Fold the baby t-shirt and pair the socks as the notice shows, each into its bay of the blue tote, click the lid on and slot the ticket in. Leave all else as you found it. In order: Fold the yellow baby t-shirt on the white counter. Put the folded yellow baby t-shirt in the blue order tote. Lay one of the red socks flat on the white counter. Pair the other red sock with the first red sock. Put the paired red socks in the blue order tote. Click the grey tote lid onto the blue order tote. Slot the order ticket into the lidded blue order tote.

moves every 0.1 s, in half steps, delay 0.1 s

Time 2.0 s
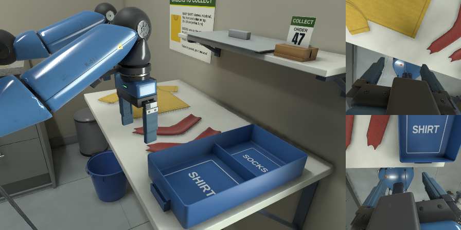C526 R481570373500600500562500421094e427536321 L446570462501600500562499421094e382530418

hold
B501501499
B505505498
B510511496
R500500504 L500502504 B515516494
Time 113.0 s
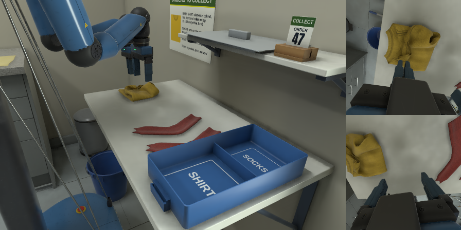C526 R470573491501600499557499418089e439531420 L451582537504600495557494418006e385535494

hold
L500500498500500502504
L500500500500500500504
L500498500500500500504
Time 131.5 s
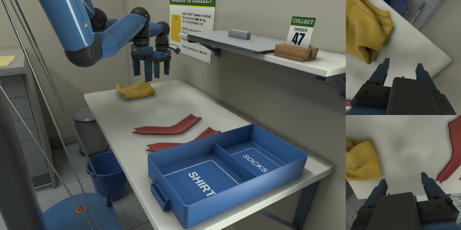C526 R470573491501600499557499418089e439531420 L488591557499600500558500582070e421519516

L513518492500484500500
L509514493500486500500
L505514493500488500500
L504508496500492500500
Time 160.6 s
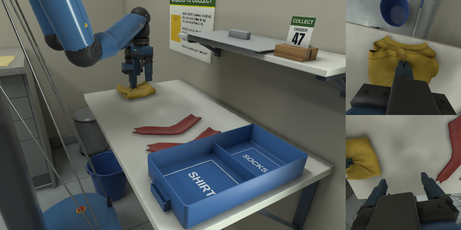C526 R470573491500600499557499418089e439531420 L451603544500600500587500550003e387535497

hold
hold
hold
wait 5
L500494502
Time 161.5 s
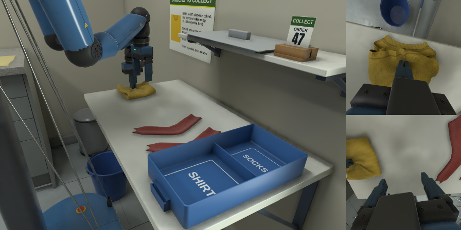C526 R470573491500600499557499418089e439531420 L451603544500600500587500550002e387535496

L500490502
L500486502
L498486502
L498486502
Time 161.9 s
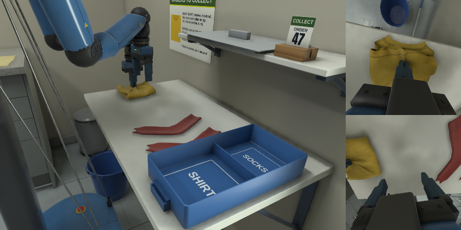C526 R470573491500600499557499418089e439531420 L451601544500600500587500550002e387535497

L500486504
L500488504
L498490504
L497494506
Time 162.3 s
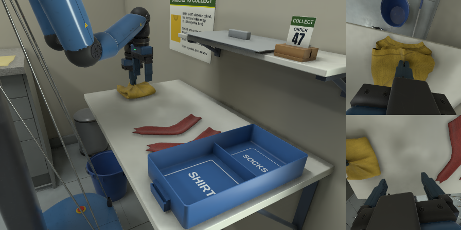C526 R470573491500600499557499418089e439531420 L451598545500600500587500550002e387534497

L497498506498500498500
L497500508496500496500
L497500510494500497500
L495500513494500497500
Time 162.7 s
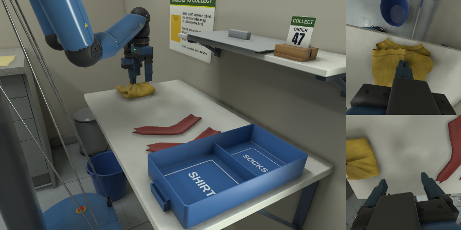C526 R470573491500600499557499418089e439531420 L450598547502600498587500550002e388534497

L493500511496500496500
L493502511496500496500
L495502509496500496500
L497500508496500496500
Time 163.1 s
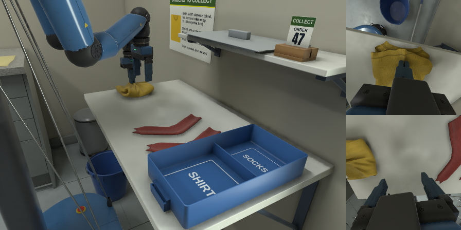C526 R470573491500600499557499418089e439531420 L449598549504600493587500550002e388534499

L499502506496500498500
L498504504496500498500
L498506502
L498508502498500498500
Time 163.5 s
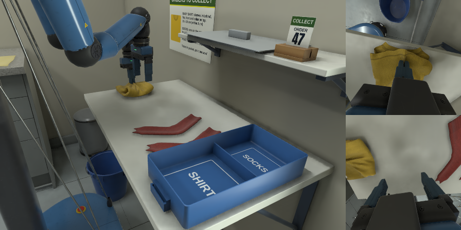C526 R470573491500600499557499418089e439531420 L449599550506599490587500550002e388534500

L498508502498500498500
L498508502
L498508500498500500500
hold
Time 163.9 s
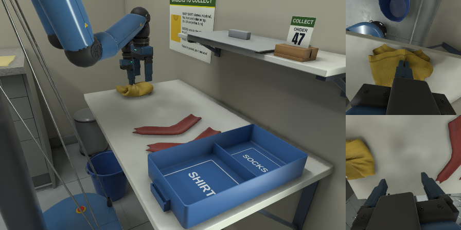C526 R470573491501600499557499418089e439531420 L449601551507599489587500550002e389534501

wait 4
L500500500
L500500500500500500515
L500500500500500500505
L500500500500500500508
hold
hold
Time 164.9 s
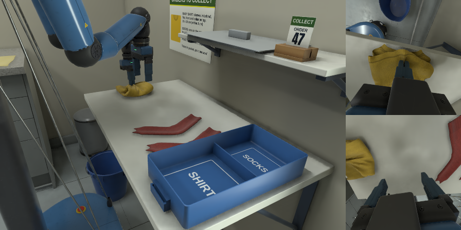C526 R470573491500600499557499418089e439531420 L449601551507599488587500550002e389534501

hold
hold
hold
L500500500500500500506
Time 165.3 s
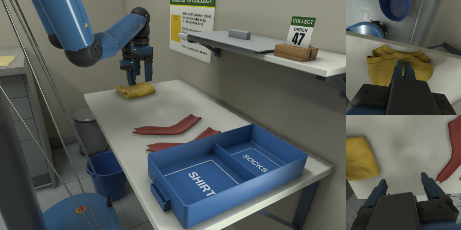C526 R470573491500600499557499418089e439531420 L449601551507599488587500550010e389534501

hold
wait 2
L500496500500502500500
L500490500502510500500
L500482500504514500504
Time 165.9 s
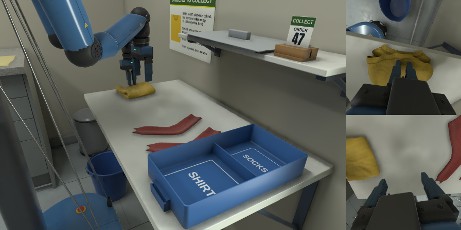C526 R470573491500600499557499418089e439531420 L449601551507599488587500549016e389534501

L498474498504516502500
L500470498504516502506
L500466500504516500500
L500468500504516500504
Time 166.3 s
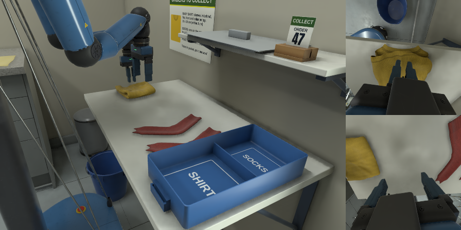C526 R470573491500600499557499418089e439531420 L449596551505599491592499539020e389534500

L500472500504516502500
L500478500504520502500
L500484500504528500500
L502486498502534500504
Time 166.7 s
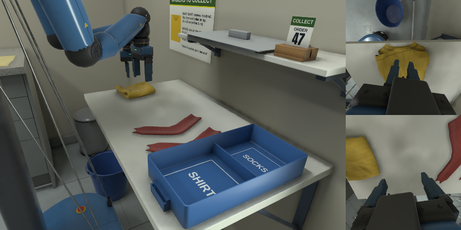C526 R470573491500600499557499418089e439531420 L448590551504600494597498526024e388534500

L502486498502536500500
L502486498502534500500
L502488496502534500500
L504488496502536500504
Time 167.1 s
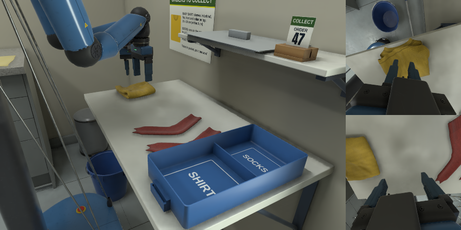C526 R470573491500600499557499418089e439531420 L449587550503600495600497500028e388534499

L503490494500536500500
L505490493500534500500
L505488493502534500500
L505490493502536500504
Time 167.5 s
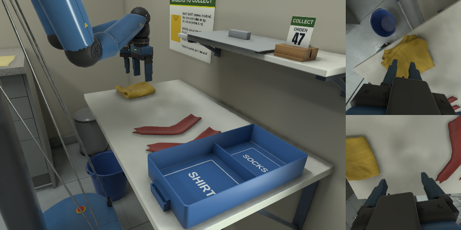C526 R470573491500600499557499418089e439531420 L450585549502600495596497473032e389534499

L505492491502536500500
L507492491502534500500
L507492491502534500500
L507492491502536500504
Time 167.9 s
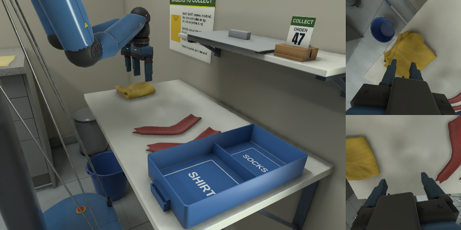C526 R470573491500600499557499418089e439531420 L451583547501600497585498448036e389534499

L507494489502536500500
L507494489502536500500
L507496487502534500500
L509498487502534500504
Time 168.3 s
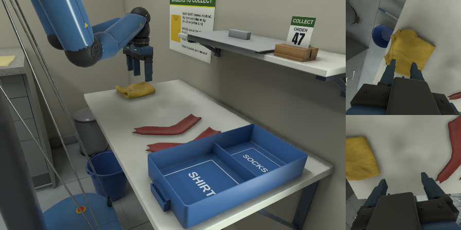C526 R470573491500600499557499418089e439531420 L453581545500600499568499427040e389534498

L509498487500536500500
L507498491500528500500
L504498496
L502498500500502500500
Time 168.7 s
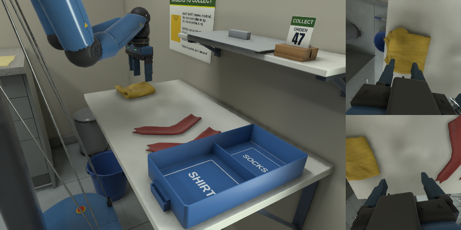C526 R470573491500600499557499418089e439531420 L454581543500600499548499412044e390534498

L500500500
hold
R505500489 L496500504498500498500
R513500470 L491500511494500497500
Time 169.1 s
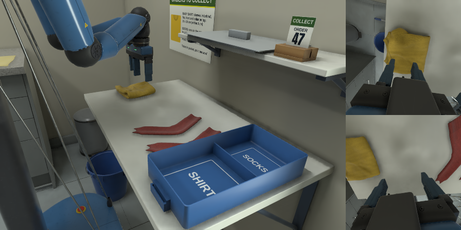C526 R470573491500600499557499418089e439531420 L454581543500600499547499412044e390534498

R519500454500500500496 L486502518489498493497
R520502445 L484502520487498491500
R521502441500500500492 L484502522487498491500
R523502441 L483504524485498492500
